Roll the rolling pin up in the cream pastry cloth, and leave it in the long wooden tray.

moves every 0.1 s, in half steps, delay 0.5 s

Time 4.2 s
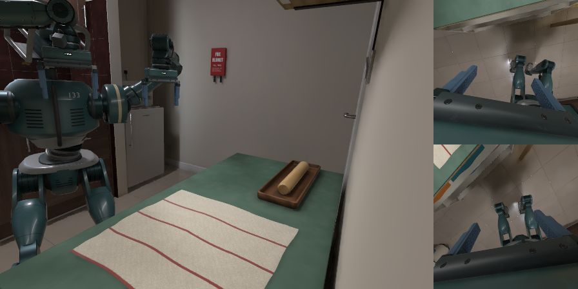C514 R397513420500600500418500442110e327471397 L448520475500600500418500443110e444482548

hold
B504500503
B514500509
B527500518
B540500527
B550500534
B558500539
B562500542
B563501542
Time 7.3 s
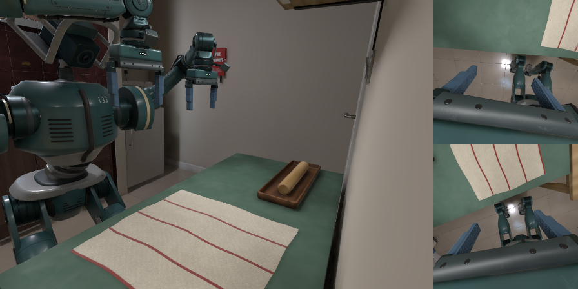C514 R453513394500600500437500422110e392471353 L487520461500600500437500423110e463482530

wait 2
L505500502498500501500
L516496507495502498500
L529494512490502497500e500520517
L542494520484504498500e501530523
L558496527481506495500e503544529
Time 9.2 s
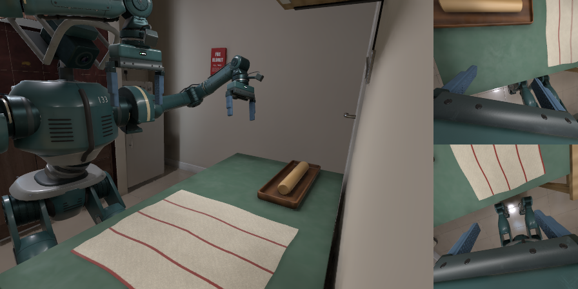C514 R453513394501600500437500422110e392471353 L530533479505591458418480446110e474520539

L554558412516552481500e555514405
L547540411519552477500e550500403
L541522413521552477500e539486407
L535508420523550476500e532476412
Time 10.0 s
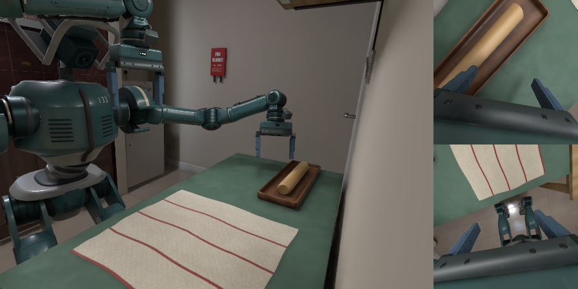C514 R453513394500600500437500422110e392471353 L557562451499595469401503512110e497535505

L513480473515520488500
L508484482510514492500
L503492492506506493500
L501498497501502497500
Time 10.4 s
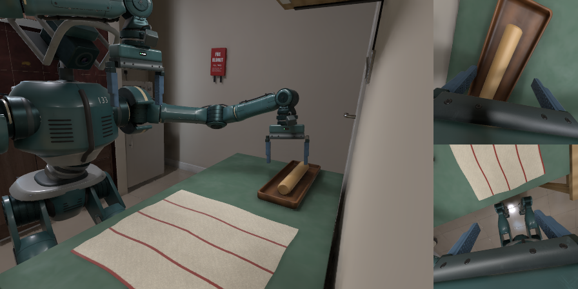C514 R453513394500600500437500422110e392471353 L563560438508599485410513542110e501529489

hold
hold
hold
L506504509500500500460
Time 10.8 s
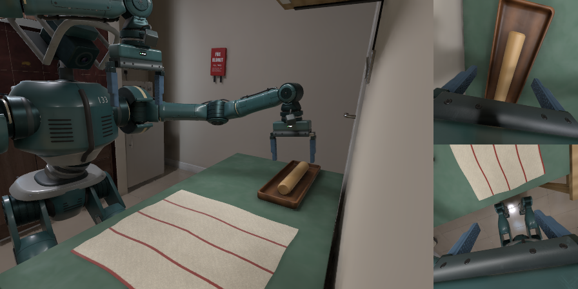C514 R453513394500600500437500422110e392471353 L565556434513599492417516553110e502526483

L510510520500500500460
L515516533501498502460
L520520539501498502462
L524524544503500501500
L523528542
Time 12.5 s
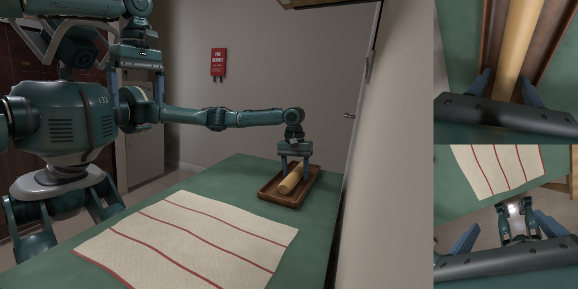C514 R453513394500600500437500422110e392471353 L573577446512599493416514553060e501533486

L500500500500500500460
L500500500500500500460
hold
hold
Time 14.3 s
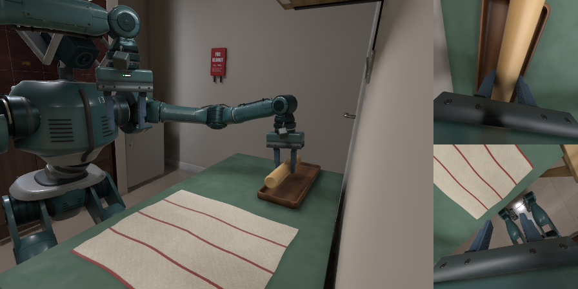C514 R449528381500600500411500455048e384474343 L555566431510599495416511553039e501532487

R488542459500536500500 L415498426501500504500e500486457
R488542459500536500500 L415498426501500504500e499482453
R488542459500536500500 L415498426501500504500e496480452
R488544459500536500500 L415498426502500506500e493484443
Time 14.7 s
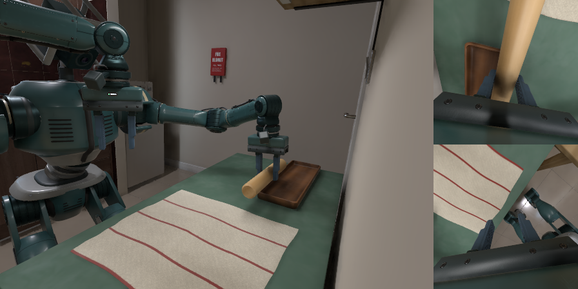C514 R446538372500600500402500480048e380476338 L537566415507600496415508553039e502534481

R486544460500536500500 L417498425e489490433
R488544459500536500500 L417498425501500504500e486482437
R488542459500536500500 L416500428501500504500e482480432
R486542460498536501500 L421502430501500504500e477488432
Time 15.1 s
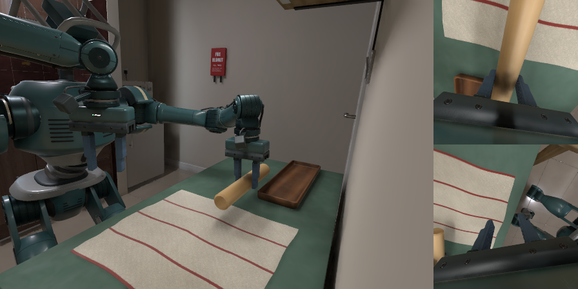C514 R444547363500600500400500507048e376478335 L519566399504600498415505553039e501531471

R488540464498534501500 L425510435
R493530471499526498500e490522480 L437524443499500503500
R495518481499516498500e492522480 L448538454
R496510491500508500500 L462542468
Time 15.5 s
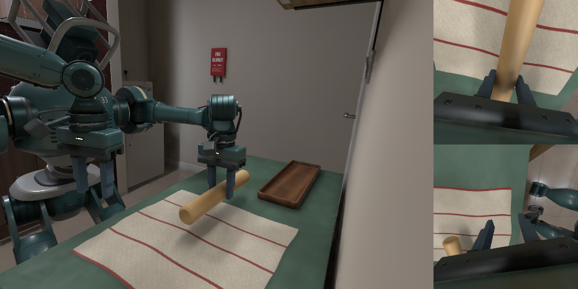C514 R441557354500600501406500534048e373481331 L501566383501600500415501552039e498528456

L474538478
L487526488
L496516495
hold
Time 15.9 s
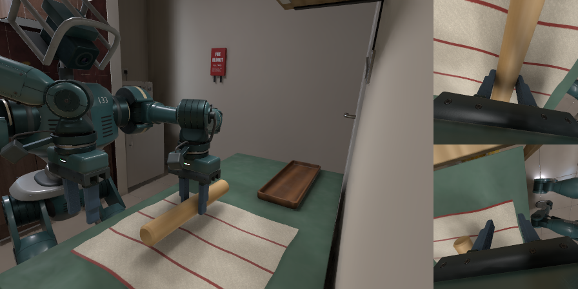C514 R439563348500600500414500552048e371485328 L487571370499600500415499552039e493529444

hold
hold
L500502500498500501517
hold
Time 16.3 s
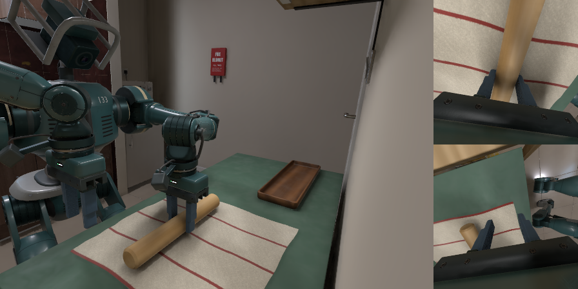C514 R439564348500600500415500553048e371485327 L483578367500600500415500552039e491533441

hold
hold
L501492502
L502480506
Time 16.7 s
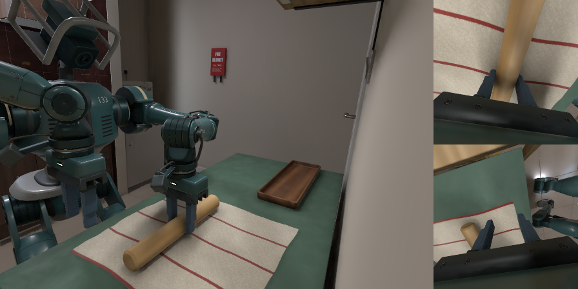C514 R439564348500600500415500553048e371485327 L483578367500600500415500552043e491533441

L505464513
L507452523
R503502503 L501454540500500500492
R508508510 L491470559e527476552
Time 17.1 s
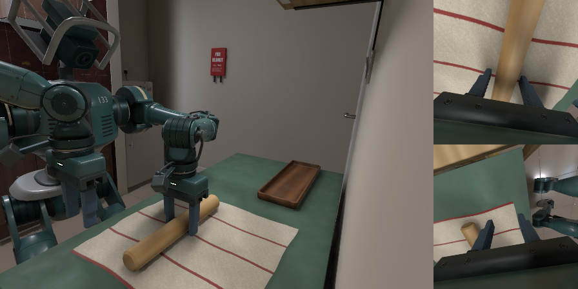C514 R439564348500600500415500553048e371485327 L483578367499600500415500552056e492533441

R516514518 L483488578e532478569
R523522525 L478500590e529492579
R530526533 L475510594
R531532535 L475518589
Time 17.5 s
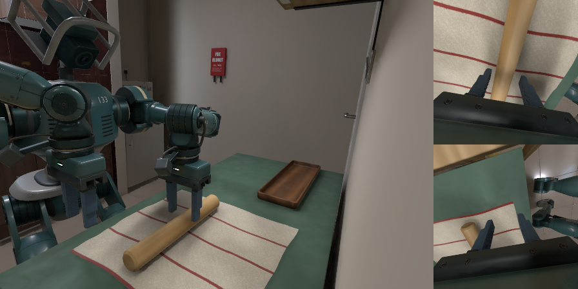C514 R439564348500600500415500553048e371485327 L484569373500600499415500553051e494529446

R528532532 L474526575
R521534526 L474538553501502502500
R513536516 L478546532
R507536506 L485546517
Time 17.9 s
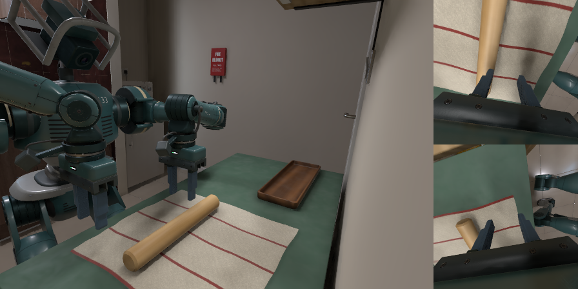C514 R444568353500600500415500553048e378487329 L480568391500600499415501552048e500527462

R503528501 L490536506
R500518500 L496520501
R498508501 L500508500
R500504500 L500504500
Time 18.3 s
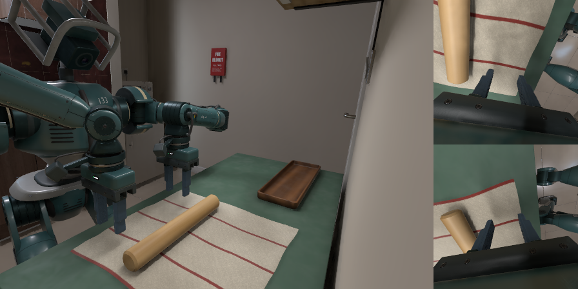C514 R448576359500600500415500553048e386489332 L475575403500600499415501553048e501532472

R500502500
hold
hold
hold
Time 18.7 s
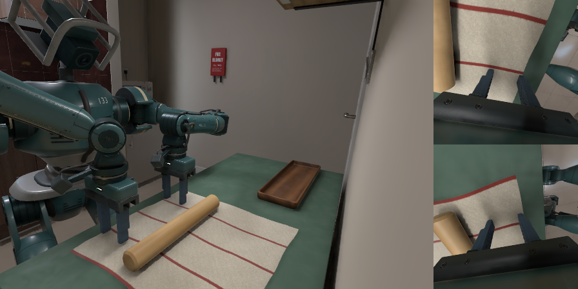C514 R449580359500600500415500553048e388491331 L473580404500600499415500553048e501534473

hold
R500502500
R500506500 L500506500
R500508500 L500508500
R500510500
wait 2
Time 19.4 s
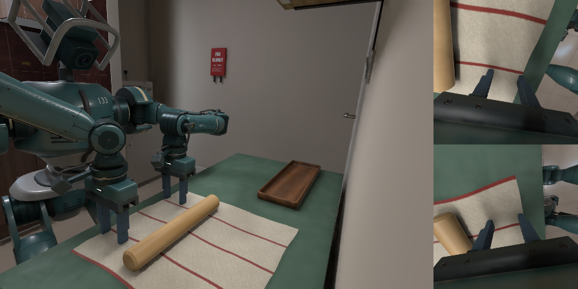C514 R449580359500600500415500553048e388492331 L473580404500600499415500553048e501534473

hold
R500508500500500500490 L500508500500500500489
R501508502 L501508502
R503508501500500500490 L503506503500500500480
R502508499500500500490 L506506498
R501508497500500500490 L505508496499498498490
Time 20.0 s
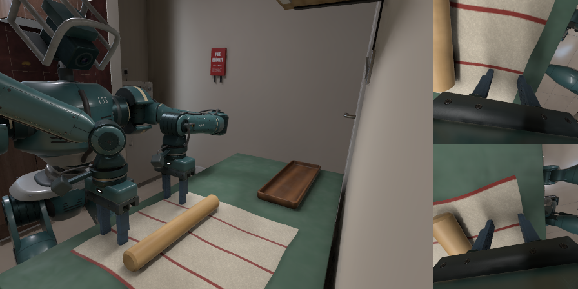C514 R449581359500600500415500553048e388492331 L473580404500600499415500553048e501534473

R502508499500500500490 L504508499499498498490
R502508499500500500490 L504506500499500498490
R502508499500500500490 L504508499500500500491
R501508497500500500490 L503508497500500500495
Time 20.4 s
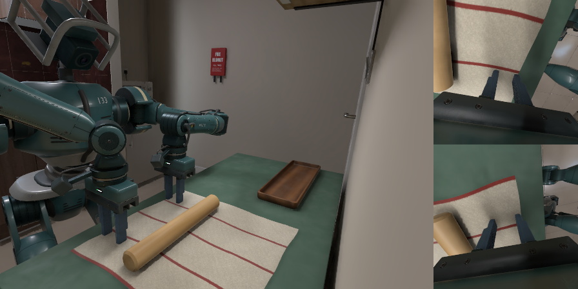C514 R449581359500600500415500553030e388492331 L473580404499600500415499553027e501535473

R500508496500500500494
R500508496500500500495
hold
hold
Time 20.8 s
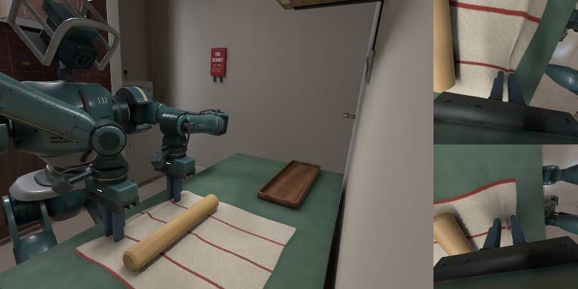C514 R449581359500600500415500553015e389492331 L473580404499600499415500553008e501535473

R497506499 L496504501502500499500
R494502500 L494500502
R484498504 L486496508
R476494510 L477492513
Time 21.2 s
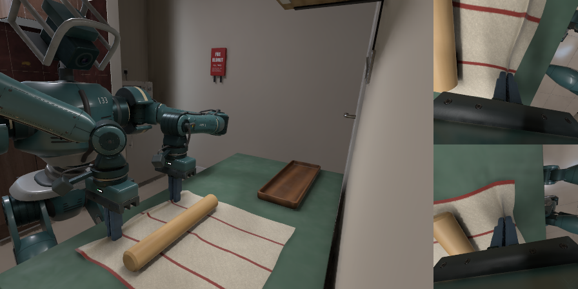C514 R449581359500600500415500552002e388492331 L474580404500600499415500553003e501535473

R468492517 L469490519
R461492522 L462490524502500499500
R453494527 L453494529
R448498531e482476503 L448498531
R446500532 L445500535501500502500
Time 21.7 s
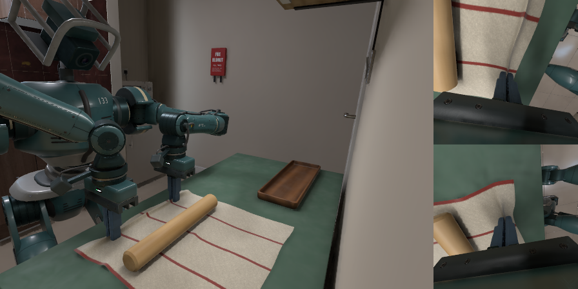C514 R447580360500600500415500553002e387491331 L472579404500600500415500553002e501534473

R446500532500500500500 L447500534
R450498531 L450498532
R453498527 L453498529
R461498522 L462498524
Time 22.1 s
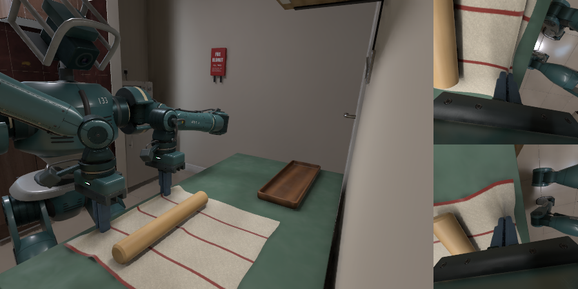C514 R438579365500600500415500552002e382487331 L463578410501600500415501553002e501534473

R471498518 L469498519
R479498513 L480498514
R488496507 L488496509
R500486500 L500486500
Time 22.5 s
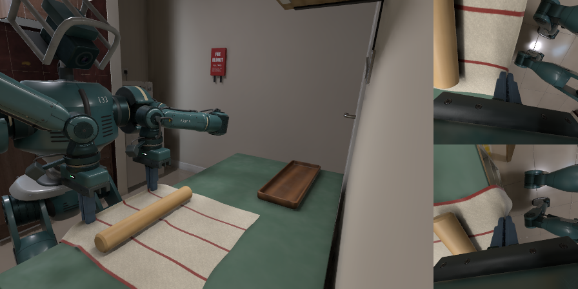C514 R427579372500600500415500553002e378483331 L452577417500600500415500553002e501534471

R512472491 L510472494
R526452483e483486505 L525452486e504458505
R538438476e488488507 L535438480e504434509
R552438469e493492505 L547436471e502442510
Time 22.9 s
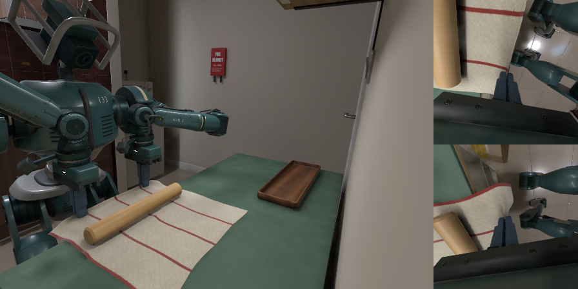C514 R422578375500600500415500553002e376482331 L446577420500600500415500553002e501534470

R560452461 L555444465e497450510
R567474458 L564458460e497456510
R571494457 L569474458e497472503
R569518458 L571498457e499498496
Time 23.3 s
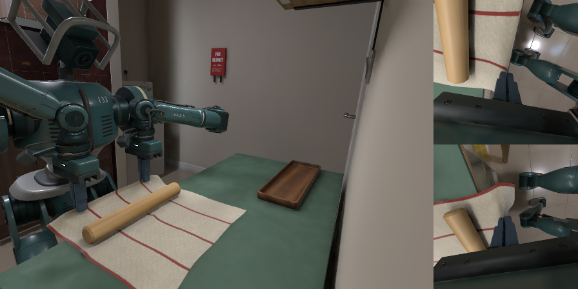C514 R425570373500600500415500553002e373480332 L449569418500600500415500553002e501526471

R563536462 L569520458
R550544469 L563536462
R536544477 L554546468
R520534486 L542550475
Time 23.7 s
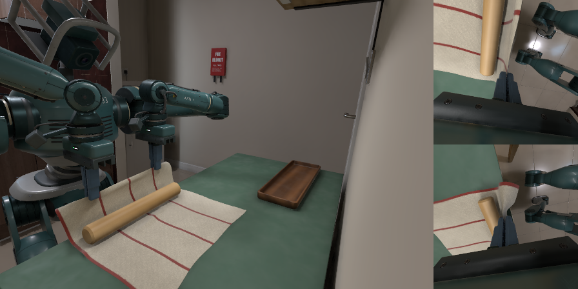C514 R438562365500600501415500553002e377482332 L461558410500600500415499553002e501517472

R510522494 L531546481
R506510498 L519536488
R502504499499500498514 L509524494499500498514
L505510496
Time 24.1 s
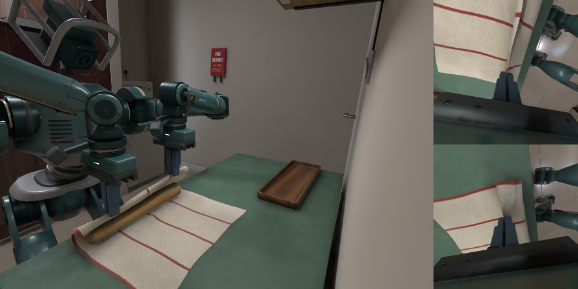C514 R451569357499600500415499553002e386489332 L476563402499600500415499553002e501521471

R502500499
R503498497 L503498497
R505494496 L505492496
R502478499 L500478500
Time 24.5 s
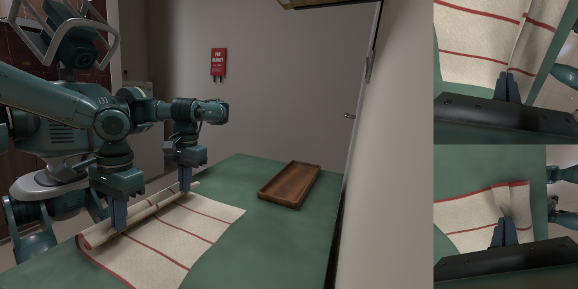C514 R453573356500600500415500553003e388490332 L481571398499600500415499553002e501525470

R494468507499500498510 L489466504499500498510
R478470521496500495500e479468506 L464470512497500493500
R461482537494500491500e473462508 L440484522494500491500
R449494550493500488500 L426496529492500490500
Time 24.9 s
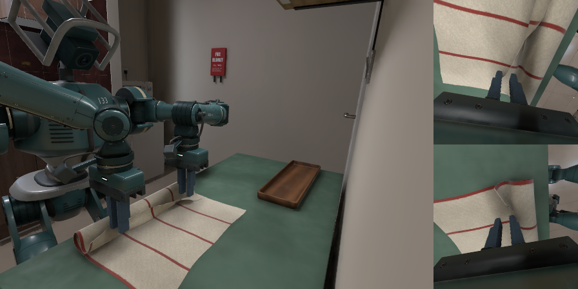C514 R453573355500600500415500553016e388490332 L482572398500600500415500553016e501525470

R442504555493500488500 L422504531493500488500
R453506544494500490500 L436506523494500490500
R469506530495500493500 L456506515495500493500
R484504515 L478504509
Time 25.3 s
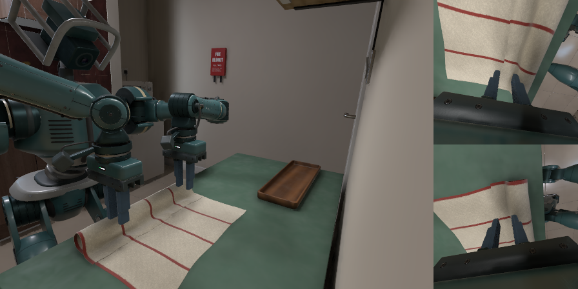C514 R451567358503600498415504552026e383484333 L477566399503600499415504553026e501522470

hold
hold
hold
R504522500 L495524504
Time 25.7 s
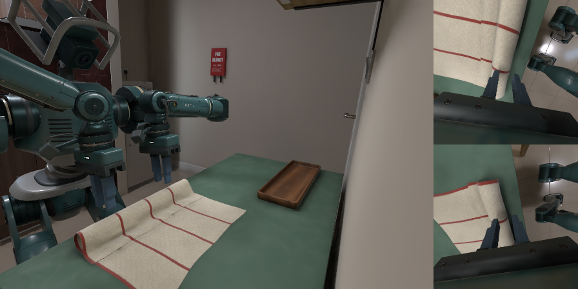C514 R440567368512599493416514552026e379479335 L463566405512599493416513552026e501521468

R510542498501502502500 L495544504501502502500
R528532485 L519534488e503514507
R548508470 L548508470500500500500e500496504
R563498462 L567496458
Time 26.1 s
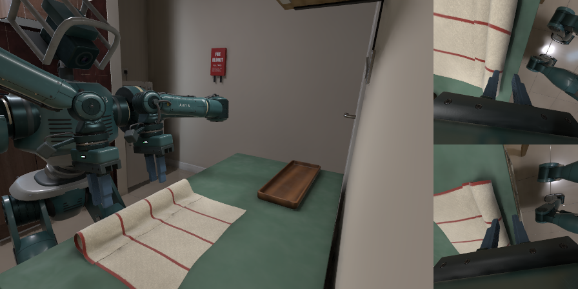C514 R439568370512599492416514552026e379479335 L461567406512599493416514552026e501521468

R569496458e524522501 L574496454
R572500454e531522503 L578494452
R569508458e533528502 L576502453
R559508464503500501500e530528501 L566506459
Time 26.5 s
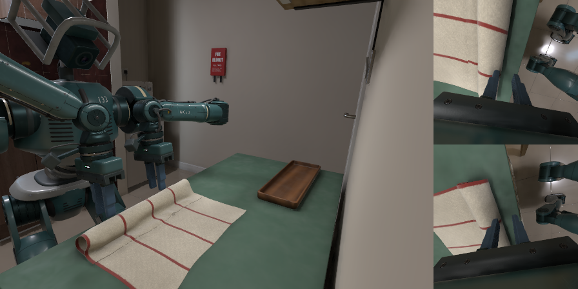C514 R443573367511599493416513553026e384482335 L463573404511599493416513553026e501523469

R547504471 L554502468
R526484483500498500497 L529482482500500500497
R505472496 L507470495
R476474516 L474474515499500498503
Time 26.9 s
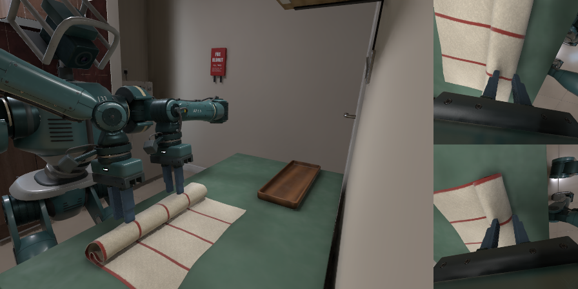C514 R458571359512599492416514553026e390487335 L479570395512599493416514553026e501523467

R450486532 L444488533
R437504538 L433504542
R440516534 L436516540
R463530521501502502503e492492501 L461532526
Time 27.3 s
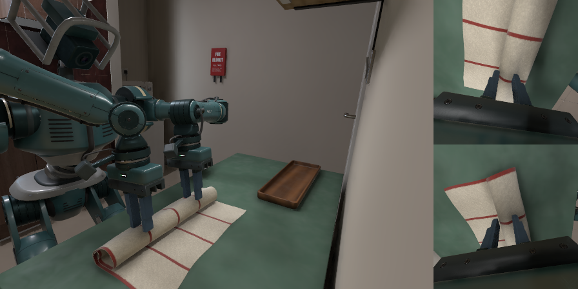C514 R466570353511599493416513552023e392489336 L488569389511599493416513553024e500522465

R491538506 L490540506
R523526487 L526528483
R547508473 L551508467
R564496462 L567496458e498490490
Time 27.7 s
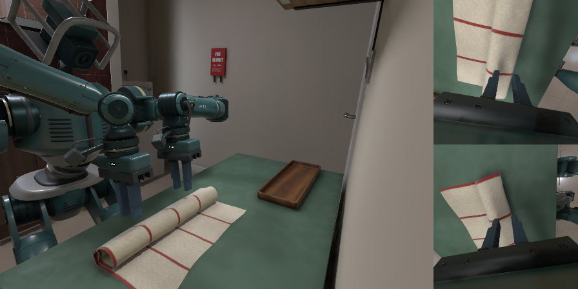C514 R455568360512599493416514552023e386484334 L477567396512599493416514553026e501522468

R569496458 L574494454e496492480
R570502455 L578498452e495496476
R567506458 L575504455
R557508465503498501500 L566504461
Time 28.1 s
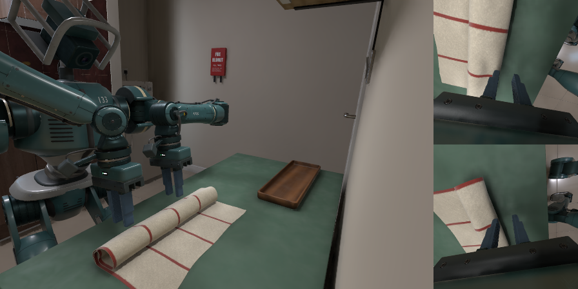C514 R456573360511599493416513553026e390487335 L477573396512599493416514552026e501525467

R547502473 L554500468
R529484482500500500497 L531482481500500500497
R509478496 L509474494
R476478516 L474476515499500498500
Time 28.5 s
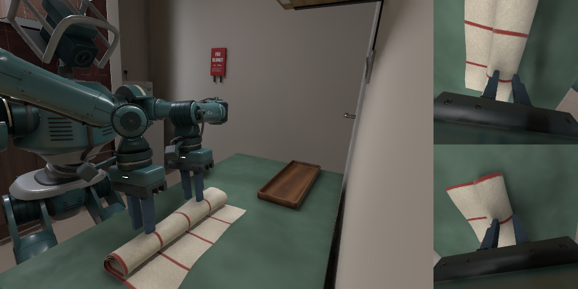C514 R470571350512599492416514553027e397493336 L492570386512599493416514552026e500523463

R448486531e462460491 L444486533
R437502538 L433504542
R441510536 L437514542
R463510521500500500503 L461512526
